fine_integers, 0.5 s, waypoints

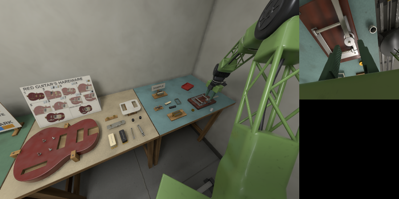R 826 44 91, -1 0 -100, -71 -70 0, 40. Base. Camera 17 230 635, 69 31 -65, 41 -91 0
82587,4429,9080,-28977,12108,103,3959,0,0,0

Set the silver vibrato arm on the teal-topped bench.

82590,4416,5855,-28947,12174,40,3959,6,3,0
